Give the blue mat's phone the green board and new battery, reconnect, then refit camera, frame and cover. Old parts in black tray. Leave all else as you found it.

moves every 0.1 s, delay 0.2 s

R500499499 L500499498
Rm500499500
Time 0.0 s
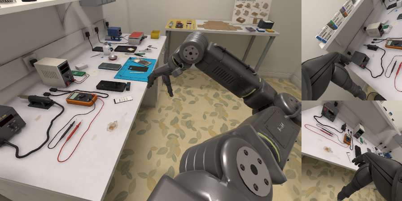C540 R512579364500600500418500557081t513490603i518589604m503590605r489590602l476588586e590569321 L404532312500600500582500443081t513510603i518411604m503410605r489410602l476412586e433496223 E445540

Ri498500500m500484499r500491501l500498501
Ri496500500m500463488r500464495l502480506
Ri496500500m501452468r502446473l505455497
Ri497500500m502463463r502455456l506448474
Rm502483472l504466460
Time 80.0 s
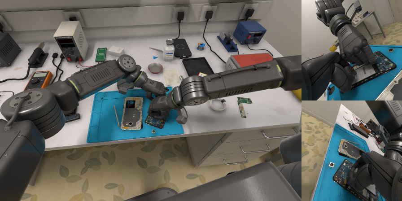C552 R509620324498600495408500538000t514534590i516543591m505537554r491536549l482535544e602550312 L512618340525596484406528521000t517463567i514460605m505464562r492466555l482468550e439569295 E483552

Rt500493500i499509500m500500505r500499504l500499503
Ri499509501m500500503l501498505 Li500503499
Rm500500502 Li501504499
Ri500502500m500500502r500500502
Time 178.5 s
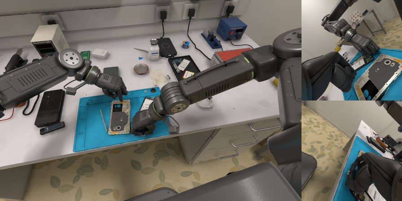C552 R496622308500600494400500496002t515528590i516548592m506537557r492534552l483533547e586548321 L476606335527596496405528512000t517463567i515461604m505464562r492466555l482468550e404562280 E483552

hold
R500498499
R500495499m500501498r500501498l500501499
R500492499
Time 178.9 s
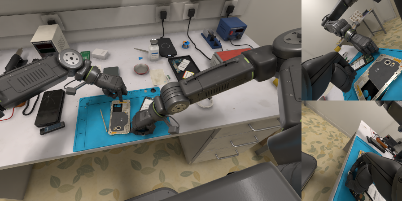C552 R496622308501600494400500496002t515528591i515548592m506537554r492533549l482533545e586548321 L476606335527596496405528512000t517463567i515461604m505464562r492466555l482468550e404563280 E483552

R500490499
hold
R500495498
Rr499501499l500501499
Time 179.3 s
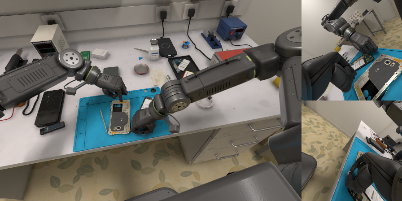C552 R496620309500600494400500496002t515528591i515548592m506538553r492534548l482534544e587547321 L476606335527596496405528512000t517463567i515461604m505464562r492466555l482468550e404563280 E483552

hold
hold
R500492500500501500500
R500486504500503500500
R500485513500511500500
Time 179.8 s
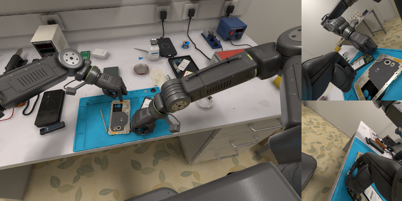C552 R496619308500600494400500496002t515528591i515548592m506538552r491535547l482535543e587546321 L476606335527596496405528512000t517463567i515461604m505464562r492466555l482468550e404562280 E483552

R500490522500520500500
R500496528500525500500
R500501528500526500500
R500505521501519500500
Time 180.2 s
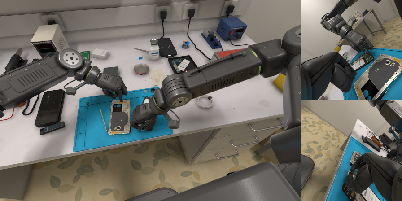C552 R496615312500600494400500505002t515528591i515548592m506538552r491535547l482535543e589545320 L476606335527596496405528512000t517463567i515461604m505464562r492466555l482468550e404562280 E483552

R500509512
R500508505501505500500
hold
R500502499
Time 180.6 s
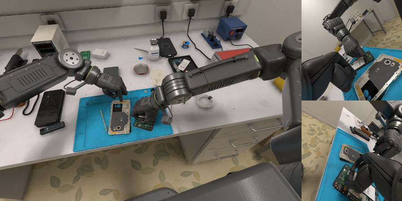C552 R496616319499600494404500528002t515528591i515548592m506538552r491535547l482535543e590548320 L476606335527596496405528512000t517463567i515461604m505464562r492466555l482468550e404562280 E483552

hold
hold
hold
R500504498
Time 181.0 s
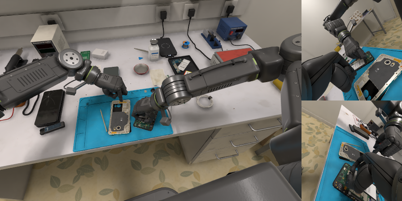C552 R496618320498600494404500529002t515528591i515548592m506538552r491535547l482535543e590549320 L476606335527596496405528512000t517463567i515461604m505464562r492466555l482468550e404562280 E483552

R500507498
R500509498
R500507499
R500506499
R500505499
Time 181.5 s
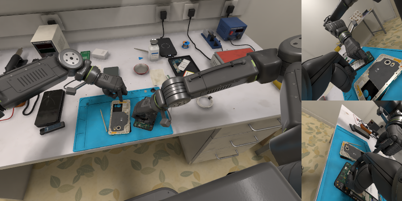C552 R496620319498600494404500529002t515528591i515548592m506538552r491535547l482535543e590550320 L476606335527596496405528512000t517463567i515461604m505464562r492466555l482468550e404562280 E483552

R500506499
R500507499
R500507499
R500507499
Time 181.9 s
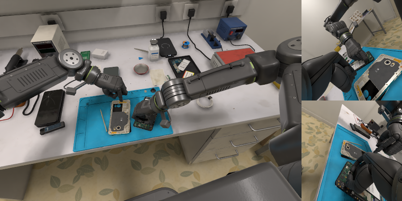C552 R496621320498600494404500529003t515528590i515548592m506538552r491535547l482535543e589551320 L476606335527596496405528512000t517463567i515461604m505464562r492466555l482468550e404563280 E483552

hold
R500505499
R500502499
R500499499t501512495r500501500
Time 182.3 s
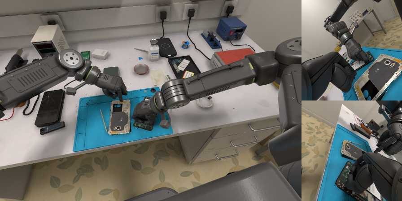C552 R496621320498600494404500529003t515527589i516548591m506538552r491535547l482535543e589552320 L475606336527596496405528512000t517463567i515461604m505464562r492466555l482468550e404563280 E483552

hold
hold
hold
hold
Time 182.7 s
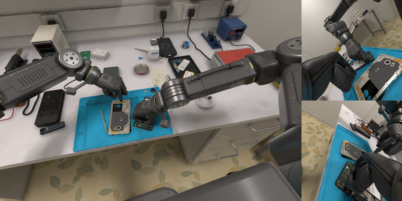C552 R496621319498600494404500529003t514527590i516547591m506538552r491536547l482535543e589552320 L476606335527596496405528512000t517463567i515461604m505464562r492466555l482468550e404563280 E483552

R500500499
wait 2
Rt502513494
R500500499
hold
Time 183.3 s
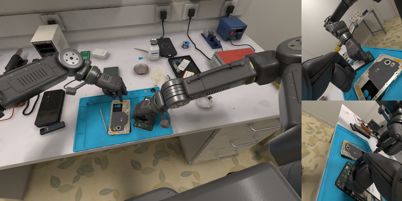C552 R496621319498600494404500529003t514527590i516547592m506538552r491536547l482535543e589551320 L476606335527596496405528512000t517463567i515461604m505464562r492466555l482468550e404562280 E483552

hold
hold
Rt501509496i501492496
Rt500503499i500498499
Rt500499500i500501500
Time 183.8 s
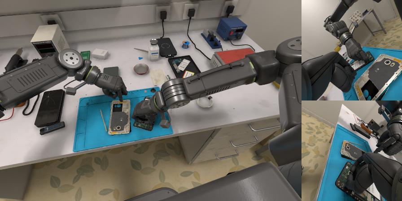C552 R496621319498600494404500529003t514527590i515548592m506538552r491536547l482535543e589551320 L476606335527596496405528512000t517463567i515461604m505464562r492466555l482468550e404562280 E483552

Rt500498500i500502500
R501500500t500497500i500503500
Rt500496500i500503500
Rt500498500i499505500m500499503r500499502l500499502
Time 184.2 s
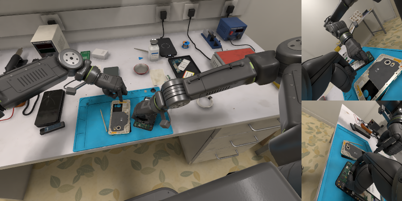C552 R496621319498600494404500529004t514526590i515549592m506538552r491536547l482535543e589552320 L476606335527596496405528512000t517463567i515461604m505464562r492466555l482468550e404562280 E483552

Rt501500500m500499506r500497503l500498504
Rm500498506r500499505l500499503
Rt500501500m500500505r500499503
R500499499m500500504r500500502l501500501
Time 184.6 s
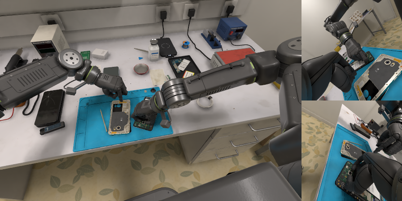C552 R496621319498600494404500529008t514524590i515554592m506536556r492534549l482533545e590551320 L476606335527596496405528512000t517463567i515461604m505464562r492466555l482468550e404562280 E483552

R500497499r500500502l501500501
R501495498499499499500m500500502
R504495497499499496500r500500502l500500501
R507496496498499494500r500500502l500500501
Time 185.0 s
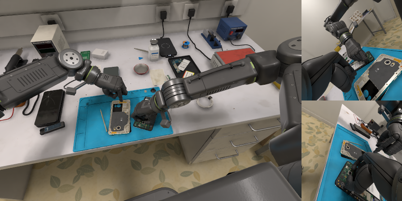C552 R496620320498600494404500529008t514525590i515554592m506536561r492534553l482533547e590551320 L476606335527596496405528512000t517463567i515461604m505464562r492466555l482468550e404562280 E483552

R509497496498500493500l500500501
R509498496498500493500r500500502l500500501
R506498497499500495500r500500501l500500501
Rl500500501
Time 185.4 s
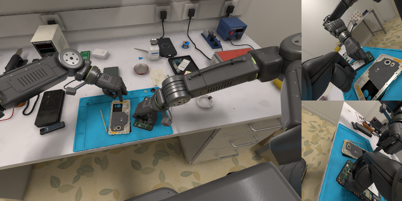C552 R499619319504600492404506528008t514525590i515554592m506536562r492534555l482533548e589549320 L476606335527596496405528512000t517463567i515461604m505464562r492466555l482468550e404562280 E483552

hold
hold
R500502499l501500501
R500503499
R500505499
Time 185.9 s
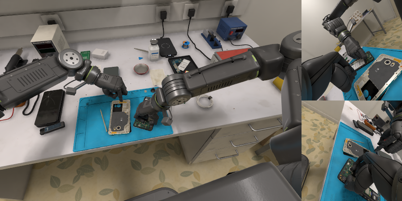C552 R500619318508599491405510528008t514525590i515554592m506536562r492534555l482533549e589548320 L476606335527596496405528512000t517463567i515461604m505464562r492466555l482468550e404562280 E483552

R500505499
R500506499
R500506498i500500501
R501507498
